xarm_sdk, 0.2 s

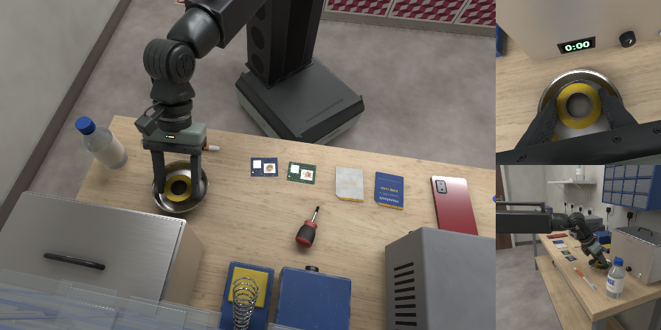R 478 -819 936, 41 -38 -83, -68 -74 0, 61. Camera 763 -821 1515, -38 23 -89, 56 82 -3
arm.set_servo_cartesian([478.0, -818.8, 935.9, 179.9, -33.7, -42.4])
arm.set_gripper_position(468)

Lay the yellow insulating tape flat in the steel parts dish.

arm.set_servo_cartesian([478.0, -819.2, 931.1, 180.4, -31.6, -42.7])
arm.set_gripper_position(379)
